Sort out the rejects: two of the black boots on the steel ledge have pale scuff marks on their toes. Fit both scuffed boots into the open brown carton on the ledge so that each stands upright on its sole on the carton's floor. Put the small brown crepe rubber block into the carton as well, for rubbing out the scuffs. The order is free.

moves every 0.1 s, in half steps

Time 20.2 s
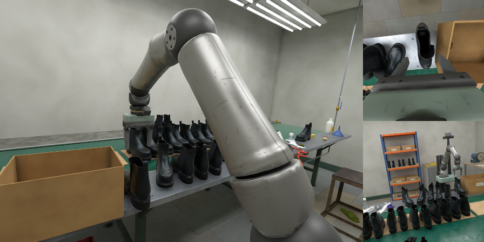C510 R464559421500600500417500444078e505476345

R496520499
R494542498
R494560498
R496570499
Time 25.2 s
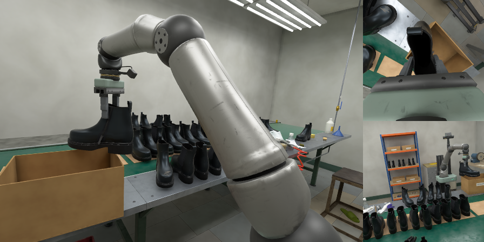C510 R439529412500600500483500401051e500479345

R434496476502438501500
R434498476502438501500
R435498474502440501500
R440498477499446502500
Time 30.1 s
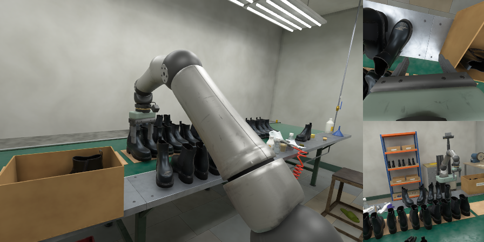C510 R466560446500600501431501428078e503491363

R600498557500570500500
R592498551498564499500
R576500543498552499500
R553500529500536500500
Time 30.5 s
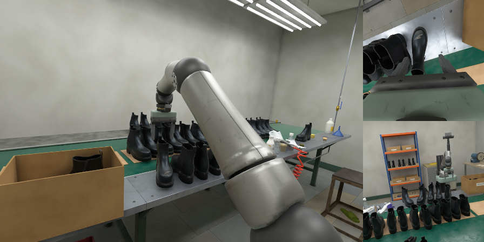C510 R486559457500600500405500469078e509493370

R530500516500520500500
R510500506500508500500
hold
hold
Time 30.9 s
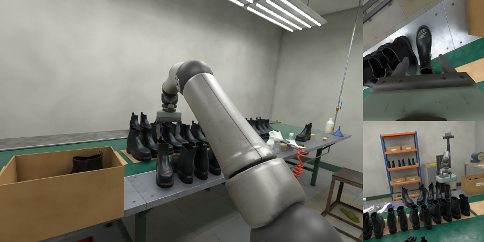C510 R490559459500600500402500478078e510494371

R494502521508500501500
R486504546516500504500
R480508574524500505500
R476512589529502507500
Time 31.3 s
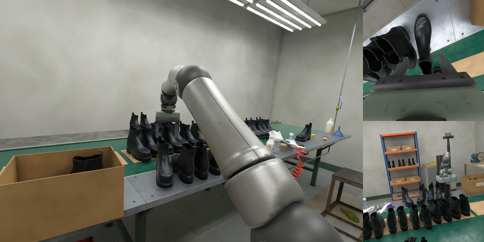C510 R488560469498599511402500478078e510498375

R475522580528502507500
R481536559519500505500
R489552534512500503500
R495564517508500501500
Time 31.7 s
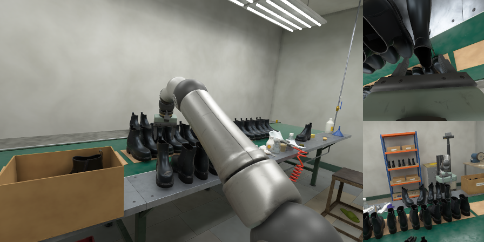C510 R484568482495597525402500479078e509506380

R496566505
R499560502
R500546500
R501532498
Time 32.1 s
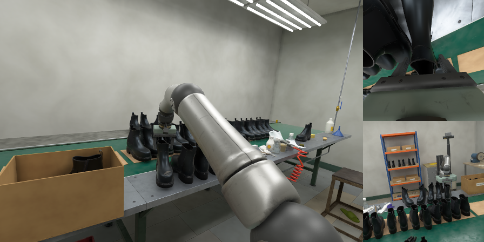C510 R483581483494596527402500479078e507509380

R501516498
hold
hold
R500498500500500500492
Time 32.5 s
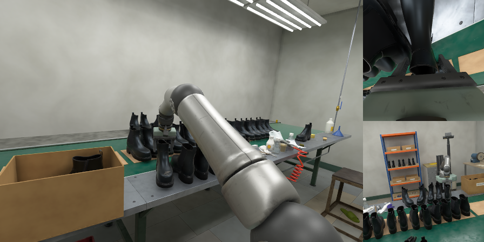C510 R483583483494596527402500479078e507509380

hold
R500500500500500500492
hold
R500500500500500500492
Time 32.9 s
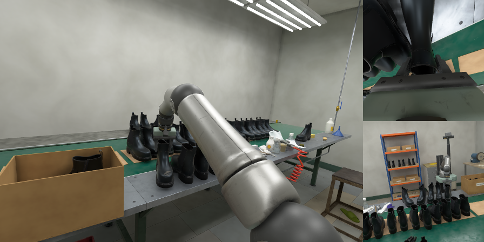C510 R484583483494596527402500479054e507509380

hold
R498500499500500500492
hold
R500500500500500500492
R500500500
hold
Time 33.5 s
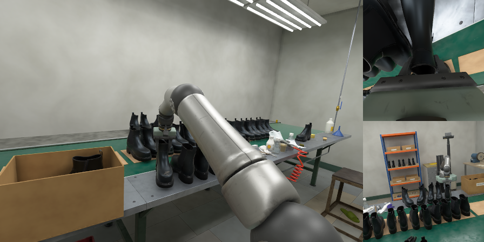C510 R483583483494596527402500479054e507509380

hold
R500482500
R500460500
R500430500
R500408500
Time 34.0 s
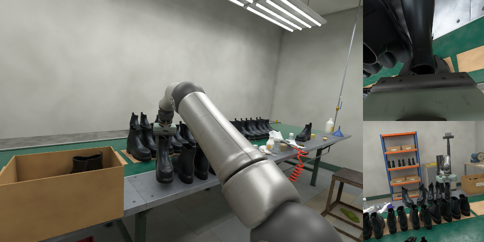C510 R483575483495596527402500479054e508507380

R501390496
R504380491
R506382479e508472484
R507386466e506460474
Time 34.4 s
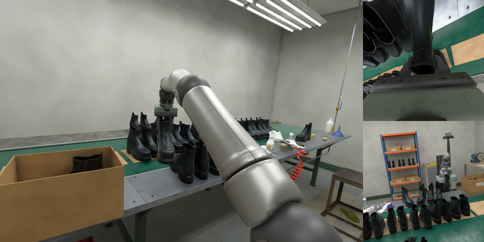C510 R484550481495596527402500479054e510502377

R506398457e505450465
R510414459
R507438466
R505458476
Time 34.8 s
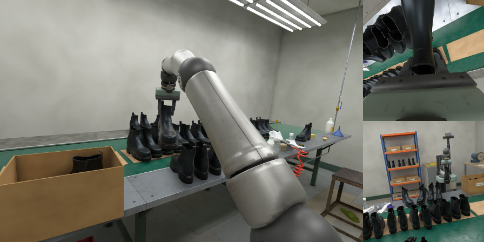C510 R486532472494596527402500479054e512492370

R503480488
R501494496
hold
hold
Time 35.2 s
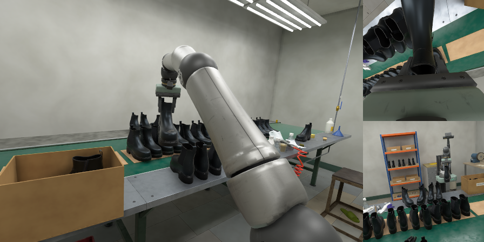C510 R486529471494596528402500479054e512490368

R490498483497508501500
R473498464497516501500
R455494439500526500500
R444496424501534498500
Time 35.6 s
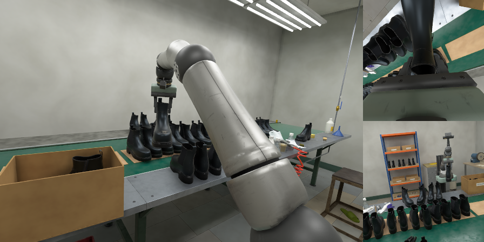C510 R480529463497596528400500491054e508485361

R436496410498540499500
R430498404498544499500
R429498401498544499500
R427498401498544499500
